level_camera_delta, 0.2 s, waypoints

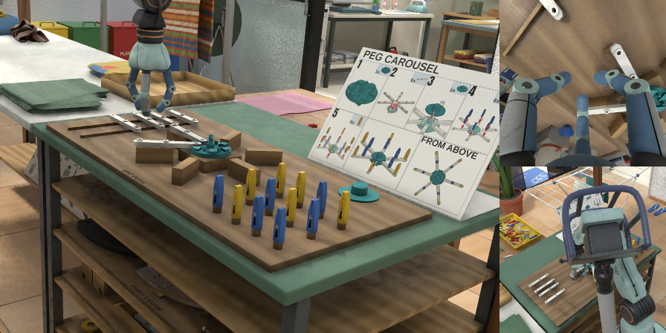R -203 353 1396, 0 100 3, 85 2 -52, 35, tips 0 -26 146, 22 13 147, -22 13 147. Base. Camera 1302, 3 32 95, 100 -8 0

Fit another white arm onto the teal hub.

R481501538500459499500t500500500i501500499m500501500 B500500500
